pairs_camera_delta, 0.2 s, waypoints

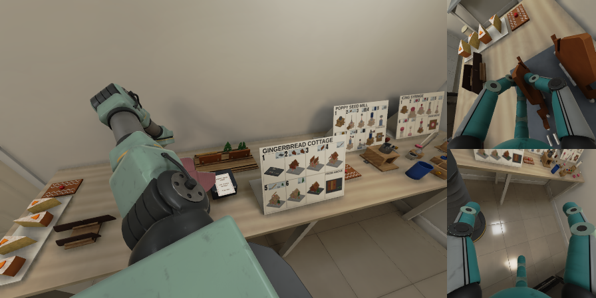R 376 365 -133, 30 5 95, 92 25 -30, 142, tips 0 -82 147, 71 41 147, -71 41 147. L -456 90 737, -78 60 19, -28 -60 75, 3, tips 0 13 146, 4 -4 145, -8 -4 145. Base. Head 62 40. Camera 1447, 0 -76 -64

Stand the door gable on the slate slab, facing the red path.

R: position x=+0 y=+0 z=+0 | L: position x=+0 y=+0 z=+0 grip=+3 thumb thumb_x=+0 thumb_y=+2 thumb_z=+0 index index_x=+2 index_y=-1 index_z=+0 middle middle_x=-2 middle_y=-1 middle_z=+0
